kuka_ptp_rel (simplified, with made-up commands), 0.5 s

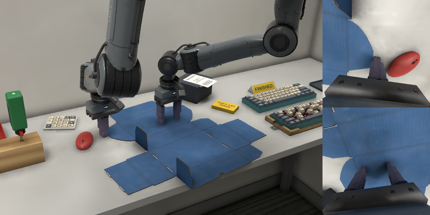R joints -3 3 -37 79 -4 -74 40, 316 -39 817, 0 0 -100, -3 100 0, 60. L joints -4 10 -14 80 -28 -71 43, 357 199 812, 0 0 -100, -2 100 0, 0. Torso joints 651. Base. Camera -701 688 1518, 73 -50 -47, -56 -83 1

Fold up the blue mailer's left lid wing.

R: PTP_REL {A1 0.58, A2 -0.39, A3 0.27, A4 -2.06, A5 0.03, A6 1.31, A7 -0.15}
L: PTP_REL {A1 0.07, A2 -0.41, A3 -0.71, A4 0.59, A5 0.43, A6 -0.76, A7 0.35}
L: GRIP(0.4)
